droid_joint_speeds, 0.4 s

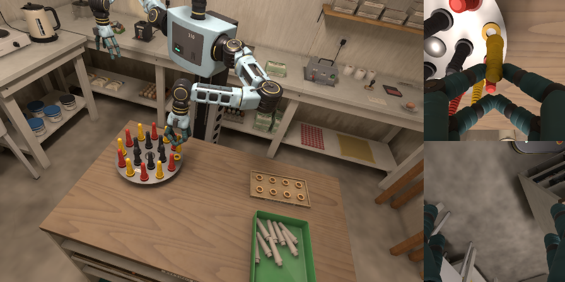R joints 28 120 -24 135 114 -77 -61, 311 -360 267, 0 0 -100, 0 100 0, 112, tips 19 -66 131, 19 66 131, -19 66 131, -19 -66 131. L joints 72 69 -77 123 -107 88 168, 431 273 168, 15 7 -99, -43 91 0, 9, tips 19 12 129, 19 -13 129, -19 -5 127, -19 5 127. Torso joints 794. Base. Camera 892 738 829, -60 -39 -70, -64 76 13

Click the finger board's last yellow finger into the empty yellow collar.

[0.00, 0.00, 0.00, -0.01, 0.00, 0.00, 0.00, 0.00, 0.000, 0.000, 0.000, 0.000, 0.000, 0.000, 0.000, 0.000, 0.000, 0.000, 0.000, 0.000, -0.01, -0.03, -0.07, -0.02, -0.05, -0.05, 0.03, 1.00, 0.000, 0.000, 0.000, 0.000, 0.000, 0.000, 0.000, 0.000, 0.000, 0.000, 0.000, 0.000, 0.000, 0.000, 0.000, 0.000]
